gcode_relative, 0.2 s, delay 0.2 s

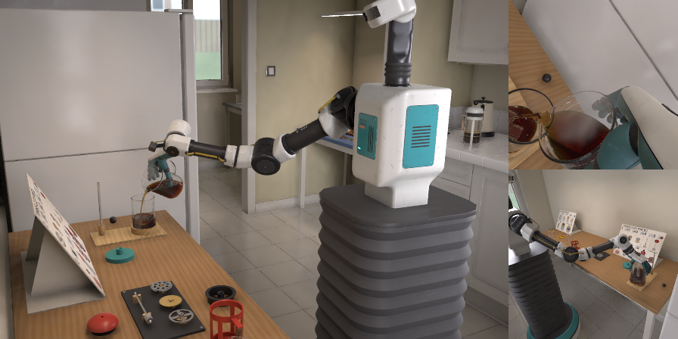R 487 -685 176, -6 -10 -99, 50 -87 6, 89, tips 14 -7 124, 21 100 126, 4 95 126, -13 93 121, -28 95 107. Base. Camera 786 1083 686, -34 -91 -26, -94 35 1

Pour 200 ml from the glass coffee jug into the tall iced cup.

G91 G1 X0.4 Y0.2 Z0.4 A0.0 B0.3 C0.0 S74.1
